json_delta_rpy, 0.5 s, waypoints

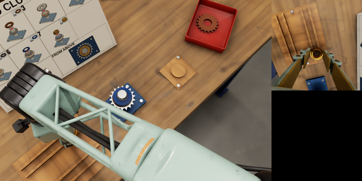R 1029 241 45, 0 0 -100, 93 -38 0, 49. Camera 753 228 930, 25 -24 -94, -68 -74 1

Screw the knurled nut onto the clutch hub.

{"arm": {"position": {"x": -4.5, "y": -22.2, "z": 61.9}, "rotation": {"roll": 0.3, "pitch": 0.0, "yaw": 30.5}, "grip": 0.22}}
